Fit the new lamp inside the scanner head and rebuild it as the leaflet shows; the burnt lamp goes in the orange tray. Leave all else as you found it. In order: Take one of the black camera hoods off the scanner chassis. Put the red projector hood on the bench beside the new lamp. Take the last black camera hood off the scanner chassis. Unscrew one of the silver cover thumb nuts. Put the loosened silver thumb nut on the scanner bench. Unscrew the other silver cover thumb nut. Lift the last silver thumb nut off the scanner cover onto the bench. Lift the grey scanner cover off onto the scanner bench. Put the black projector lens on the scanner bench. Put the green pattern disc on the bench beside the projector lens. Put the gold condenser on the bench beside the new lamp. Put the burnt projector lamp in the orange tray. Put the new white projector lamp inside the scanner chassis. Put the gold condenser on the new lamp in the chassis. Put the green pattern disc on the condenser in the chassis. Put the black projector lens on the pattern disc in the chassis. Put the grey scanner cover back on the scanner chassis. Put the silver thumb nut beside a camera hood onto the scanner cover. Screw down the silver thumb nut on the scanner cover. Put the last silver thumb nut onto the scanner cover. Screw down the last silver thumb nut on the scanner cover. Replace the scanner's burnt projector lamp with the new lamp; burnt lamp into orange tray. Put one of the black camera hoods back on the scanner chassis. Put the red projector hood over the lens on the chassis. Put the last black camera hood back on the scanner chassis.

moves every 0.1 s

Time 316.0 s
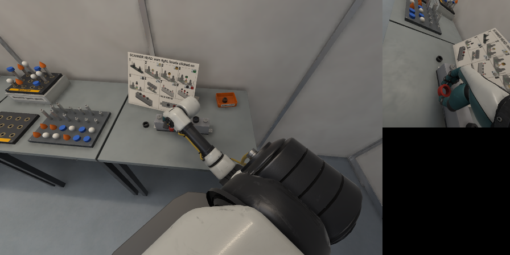C553 R474656369500600500430500571025t515526624i525566626m506566625r490541558l479541553e534631289 E459553

R530474537501525500500
R526483532501520500500r500501498l500501498
R518494522500513500500
R509501512500507499500
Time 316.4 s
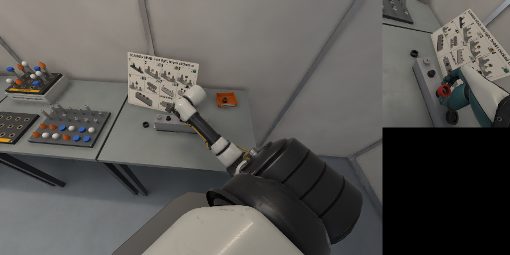C553 R483652381500600500450500587025t515526624i525566626m506566625r490542556l478542551e540627298 E459553

R503502503
hold
R499500499
hold
